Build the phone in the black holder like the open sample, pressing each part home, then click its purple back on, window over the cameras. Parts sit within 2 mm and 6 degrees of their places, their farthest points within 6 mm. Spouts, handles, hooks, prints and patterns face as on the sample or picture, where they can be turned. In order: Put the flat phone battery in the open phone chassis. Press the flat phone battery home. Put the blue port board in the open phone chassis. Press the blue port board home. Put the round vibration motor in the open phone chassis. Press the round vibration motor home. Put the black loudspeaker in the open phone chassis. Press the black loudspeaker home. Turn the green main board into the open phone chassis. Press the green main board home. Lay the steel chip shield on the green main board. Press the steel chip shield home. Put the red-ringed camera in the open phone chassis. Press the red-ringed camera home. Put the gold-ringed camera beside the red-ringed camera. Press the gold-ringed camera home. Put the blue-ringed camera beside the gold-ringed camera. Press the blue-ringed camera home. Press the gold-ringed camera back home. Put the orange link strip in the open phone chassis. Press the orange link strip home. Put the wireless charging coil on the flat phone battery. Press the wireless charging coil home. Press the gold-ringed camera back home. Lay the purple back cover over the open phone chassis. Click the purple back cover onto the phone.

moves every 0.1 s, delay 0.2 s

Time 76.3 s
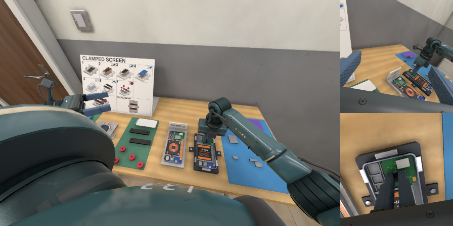C543 R547624329499600501599501483008e582574263 L447565335589507546546483413110e408595244

R501491500500500500532
R503489498501500500500
R507488496503500499500
R518490492506500499500
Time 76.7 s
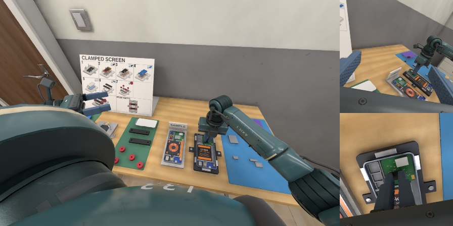C543 R548621328499600500599501483008e583573263 L447565335589507546546483413110e407595244

R528493487510500498500
R536497483512500498500
R539499480513500498500
R540499480513500498500e537510456
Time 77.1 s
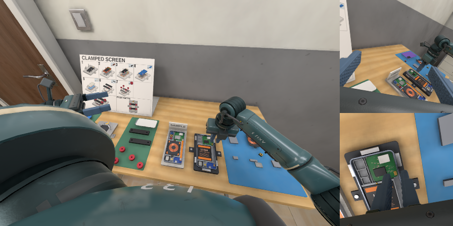C543 R558618323502599513599500483025e596575253 L447565335589507546546483413110e407595244

R540499480513500498500
R540500480514500497500
R540502480514500497500
R541504480513500498500
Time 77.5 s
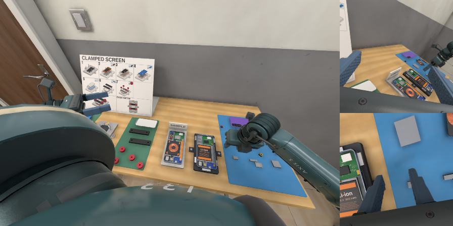C543 R575618315505595532599500483040e611578234 L447565335589507546546483413110e407595244

R540507480513500498500
R537509481513500498500
R532509484511499498500
R522506489507499498500
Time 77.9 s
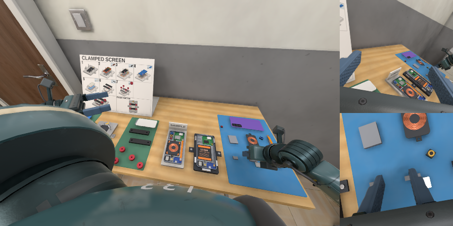C543 R591620306508586550599501484040e619578212 L447565335589507546546483413110e407595244

R512503494504500499500
R505501498
hold
hold
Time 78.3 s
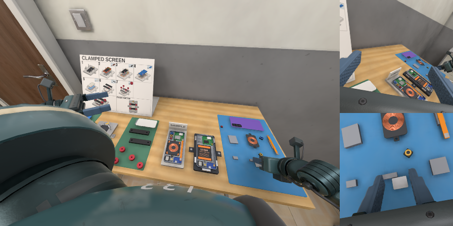C543 R598622303509582556599500484040e621577203 L447565335589507546546483413110e407595244

hold
R499505500500500500497
R499509500
R500510500500500500497
R500508500500500500497
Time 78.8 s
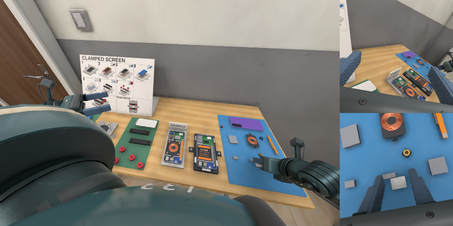C543 R598623303509582556599500484037e621578203 L447565335589507546546483413110e407595243

R500507500500500500497
R500505500
hold
hold
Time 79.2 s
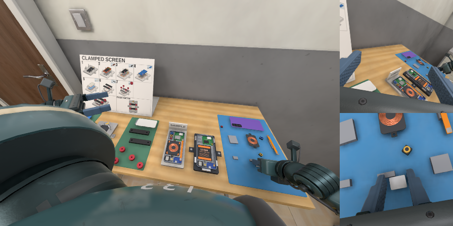C543 R598626303509582556599500484033e620579202 L447565335589507546546483413110e407595243

R500500500500500500497
hold
R500500500500500500497
hold
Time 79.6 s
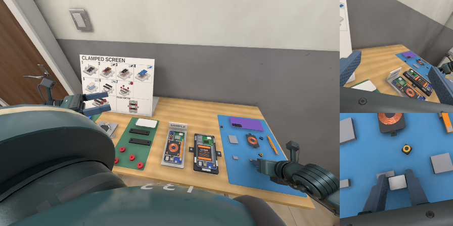C543 R598627303509582556599500484030e620579202 L447565335589507546546483413110e407595243

R500500500500500500497
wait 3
R500495500500500500497
R499490500
R497483502
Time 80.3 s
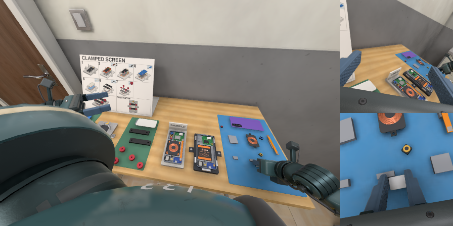C543 R598627303509582556599500484027e620579202 L447565335589507546546483413110e407595244

R492479505
R478482512
R466488518
R457495523
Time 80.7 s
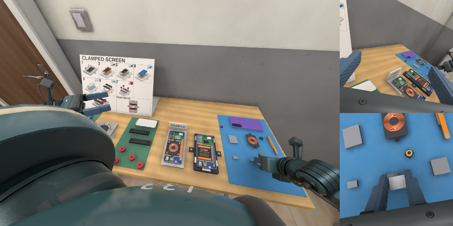C543 R595619305509582556599500484027e620578207 L447565335589507546546483413110e407595244

R454498525
R452501526e476512543
R452502525e474509542
R452504526
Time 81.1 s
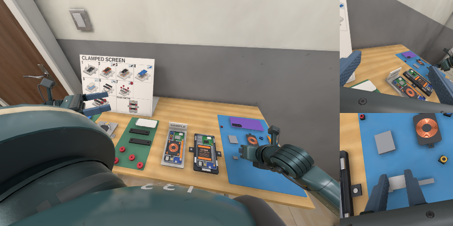C543 R577618314509582556599500484027e612584224 L447565335589507546546483413110e407595243

R452506525
R456507524
R461507521
R473505514e481500520
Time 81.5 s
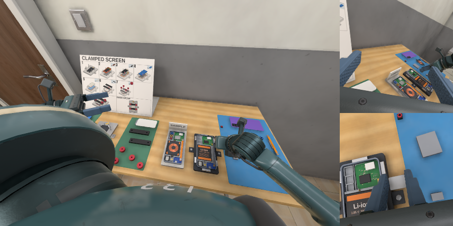C543 R557620325509582556599500484027e599588240 L447565335589507546546483413110e408595243

R485503507e493496511
hold
R499500501
R500500500
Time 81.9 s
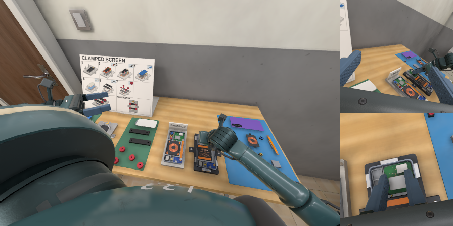C543 R547621330509582556599500484027e593587246 L447565335589507546546483413110e407595243

hold
hold
R500502500500499500500
R501504499500498500500
R501505499
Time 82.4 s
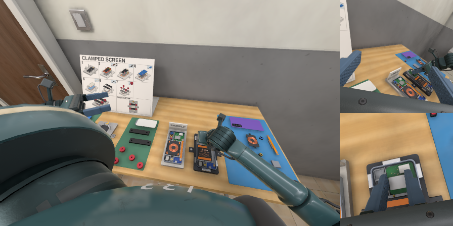C543 R547621330509582556599500484027e593587246 L447565335589507546546483413110e408595243

R500504500500499500504
R500503500500500500500
hold
hold
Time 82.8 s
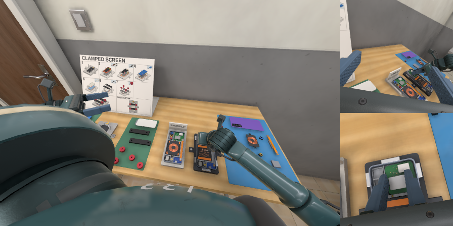C543 R547623330508582556599500486031e594587245 L447565335589507546546483413110e408595243

R500500500
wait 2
R500497501497500500500
R500495500493500501497
R500496499488501502500
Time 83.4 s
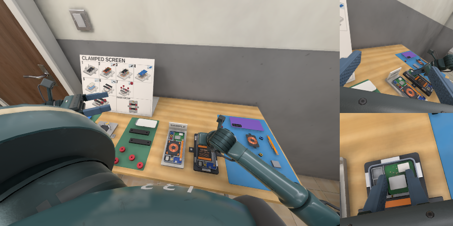C543 R547623330508583555599500486031e593587246 L447565335589507546546483413110e407595244

R500499498484501503497
R499501498481500503500
R499502498481500503497
R499502498481501503500
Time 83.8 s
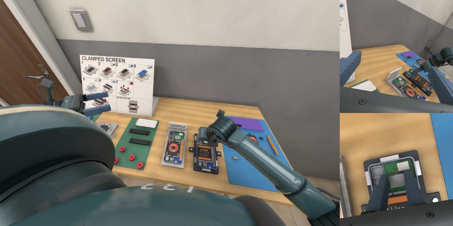C543 R547622330505593536599500485025e590583252 L447565335589507546546483413110e408595243

R500501498482501503497
R500501497482501503500
R500502497483501503497
R499503498489500502500
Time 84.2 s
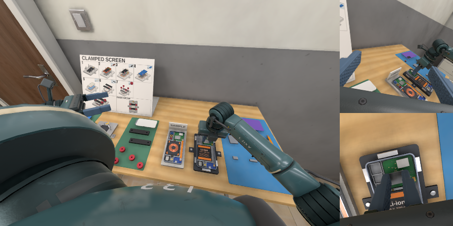C543 R547623329501599510599501484019e584578259 L447565335589507546546483413110e408595243

R500505499495500500497
R500508499
R501511499500500500497
R501516498
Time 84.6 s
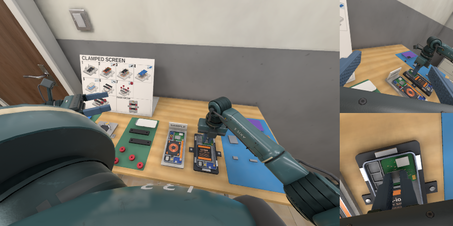C543 R547624329500600500599500483013e581576262 L447565335589507546546483413110e408595244

R501520497
R501520497
hold
hold
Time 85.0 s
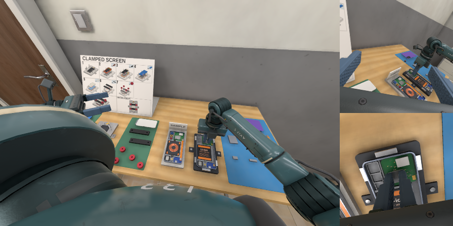C543 R547625329499600501599501484010e581576262 L447565335589507546546484413110e408595244

R501509499
R501499500
R500495501
R500492501501500500515
R502490502502500500500
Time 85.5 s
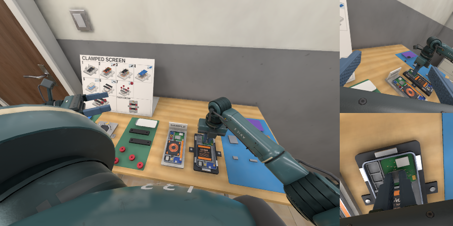C543 R547624328499600499599500484010e581575262 L447565335589507546546483413110e407595243

R506489505503500499500
R513490512507501498500
R519493519512501498500
R524496524515502498500
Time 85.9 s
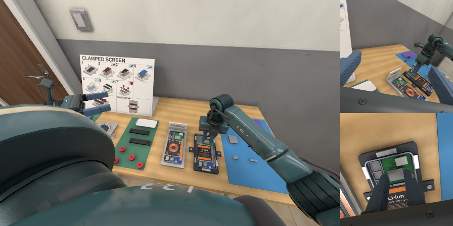C543 R549620330500600503599500484025e583574262 L447565335589507546546483413110e407595243

R526498526517502497500
R526499526517502496500
R527501526517502496500
R528504527517502497500e509508490
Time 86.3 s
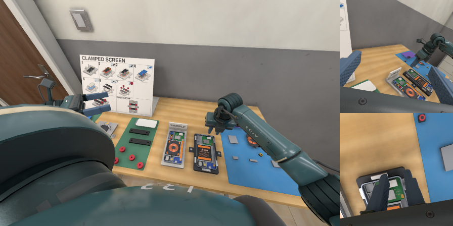C543 R559618340504597524598500481025e589574259 L447565335589507546546483413110e407595243

R526506526517501497500e506510490
R525507524516501496500
R521506521514501496500
R515506514510501498500
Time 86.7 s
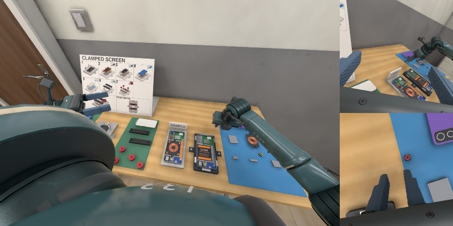C543 R570620351510588547598500479025e592577255 L447565335589507546546483413110e407595243

R508503508505501499500
hold
R500500501501500500500
hold
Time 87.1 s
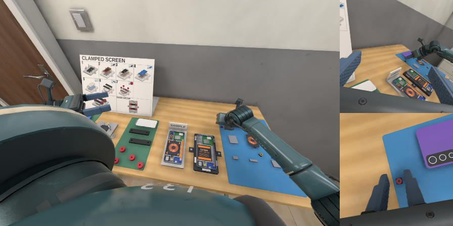C543 R575622356513581557597500477025e592578254 L447565335589507546546483413110e407595243

hold
R500504500500500500497
R500508500
R500510500500500500497
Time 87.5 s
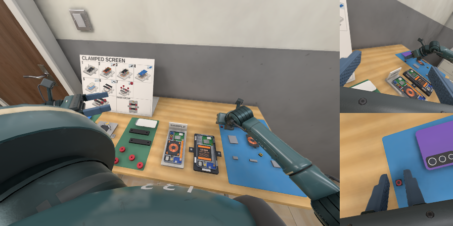C543 R575622356513581557597500478023e592578254 L447565335589507546546483413110e407595243

R500508500
R500506500
R500504500
hold
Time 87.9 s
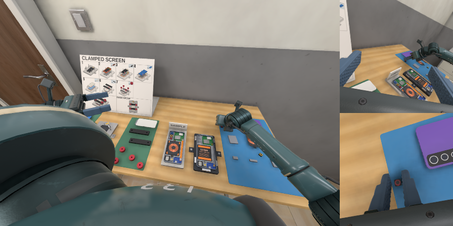C543 R576625356513581557597500477019e592579254 L447565335589507546546483413110e408595243

R500501500
R500500500500500500497
hold
R500500500500500500497
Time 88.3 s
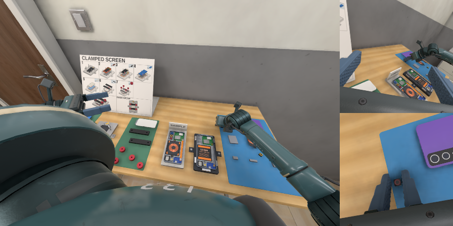C543 R576626356513581557597500477018e591580254 L447565335589507546546483413110e408595243

hold
R500500500500500500497
hold
R500500500500500500497
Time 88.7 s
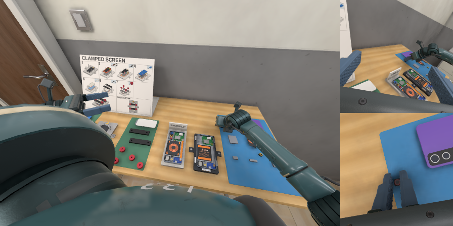C543 R575626356513581557597500478011e591580254 L447565335589507546546483413110e408595243

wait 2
R500496500
R499491499
R497484497
R492481494
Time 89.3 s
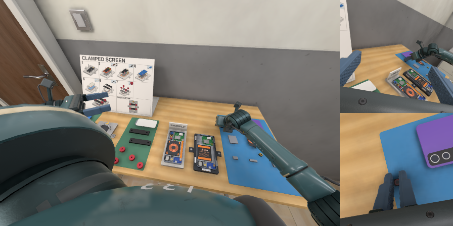C543 R575625356513581557597500478010e592579254 L447565335589507546546483413110e408595243

R481483486500499500500
R470489478
R462496471500498500500
R459500469500498500500
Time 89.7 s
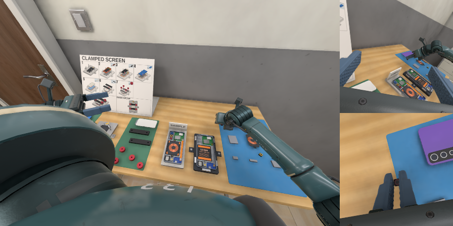C543 R570618352513581557598500478010e594579252 L447565335589507546546483413110e408595243

R457503468500498500500e498508495
R457506468499498500500e498503499
R460507470499497500500e499498502
R464506474e498497504
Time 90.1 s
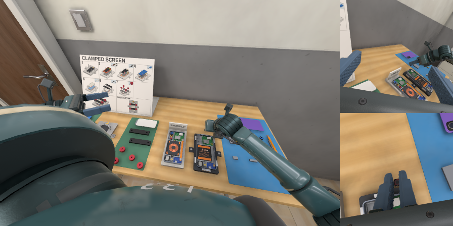C543 R552618339511581558598500481010e593583250 L447565335589507546546483413110e408595244

R476504482500499500500e498499503
R487503490
R495502496
hold
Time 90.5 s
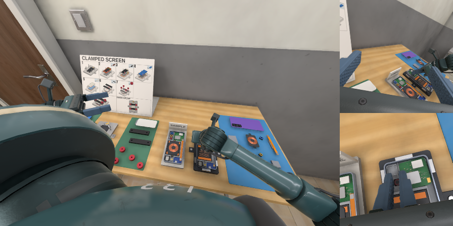C543 R540620329510581558599500483010e593582251 L447565335589507546546483413110e408595243

hold
hold
R500501501
R500503501
R500504500
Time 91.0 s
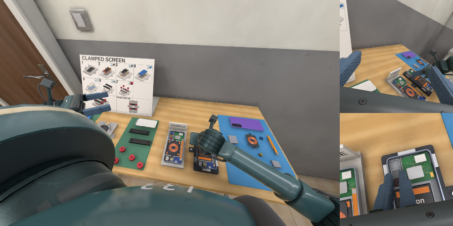C543 R539621329510581558599500484010e592583251 L447565335589507546546483413110e407595243

R500504500500499500505
R500503500
hold
hold
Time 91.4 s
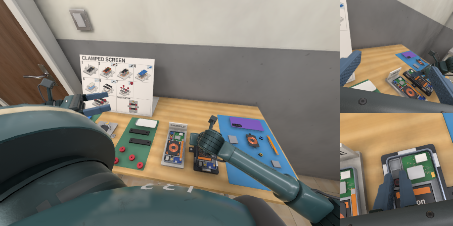C543 R539622329509581558599500484015e592583250 L447565335589507546546483413110e407595244

R500498500496501501500
R500497500492500502497
R500497499488500502500
R500500498484500503497
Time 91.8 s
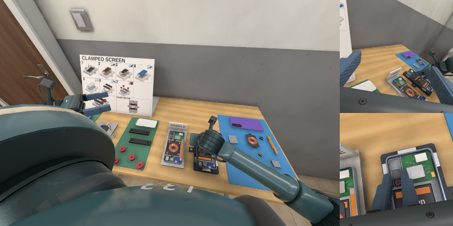C543 R539622329509583555599500484015e591582252 L447565335589507546546483413110e407595244

R500501497481500503500
R500502497480500503497
R499502497480500503500
R500501497481500503497
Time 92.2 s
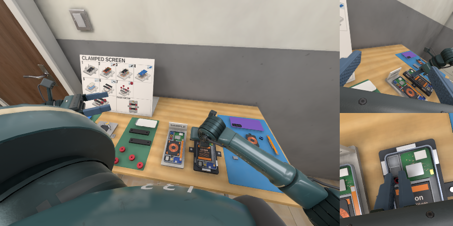C543 R539622328505594534599500484004e587578257 L447565335589507546546483413110e407595243

R500501497481500503500
R500502497482500503500
R500503498489500502500
R500505499
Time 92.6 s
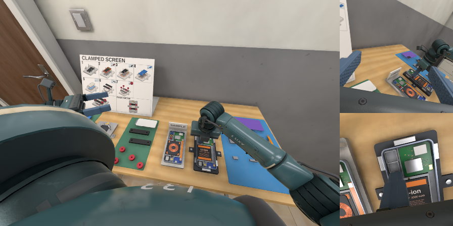C543 R539622327501600506599500484000e581574263 L447565335589507546546483413110e407595243

R501508499
R501511499
R501515498
R501519497
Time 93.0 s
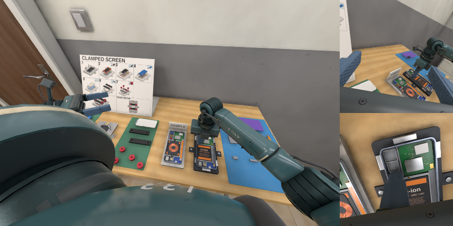C543 R539624327499600500599501484000e580574264 L447565335589507546546483413110e408595244

hold
R501519497
hold
hold
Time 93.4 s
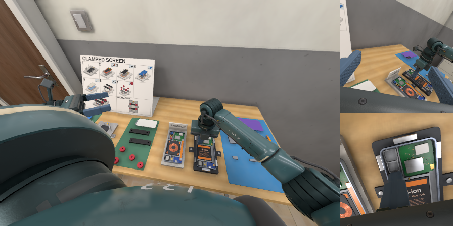C543 R539624327500600502599501484000e580574264 L447565335589507546546483413110e408595244

R501509499
R501499500
R501496500
R501494500500500500527
R503491499501501500500
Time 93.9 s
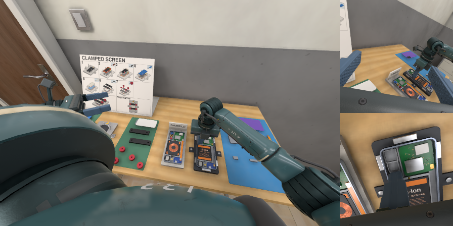C543 R539623326500600500599500484000e580573264 L447565335589507546546483413110e407595243

R508489499502503500500
R518491498504506499500
R528494496507510498500
R537497494509513498500
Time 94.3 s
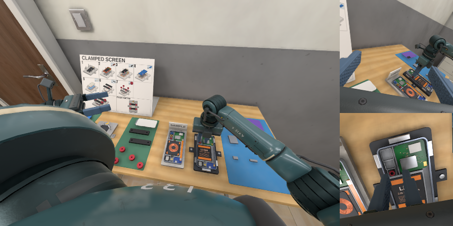C543 R543619326500600503598500480027e584573262 L447565335589507546546483413110e407595243

R540499493510514497500
R542500493510514496500e528508474
R541499493510513495500e524508475
R541499493509514495500e523505476
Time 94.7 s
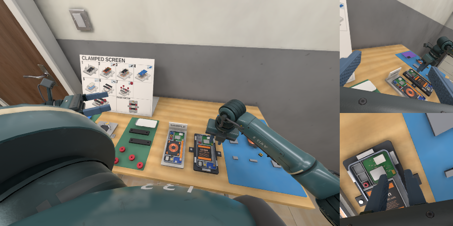C543 R559618323506598516592500461027e596576253 L447565335589507546546483413110e407595243

R541500492509514495500
R541500492509514494500
R540499493509514494500
R540500493508514493500
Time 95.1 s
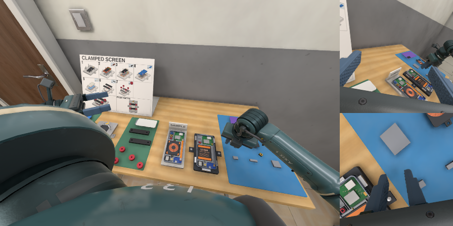C543 R576618320518595527582500443027e606577242 L447565335589507546546483413110e407595244

R540501492507514493500
R540504492507514492500
R540506493507514492500
R537508493507513492500
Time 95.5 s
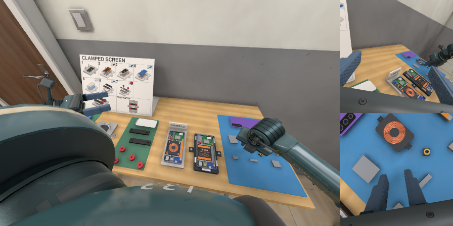C543 R593618317534589532569500428027e611577234 L447565335589507546546483413110e407595244

R533508493506511493500e507498488
R522505495503507495500e506494494
R512502498502504497500e505493499
R505501499
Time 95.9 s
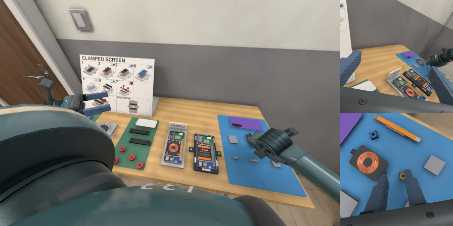C543 R606622314547582533557500418027e614577229 L447565335589507546546483413110e407595244

hold
hold
hold
hold
hold
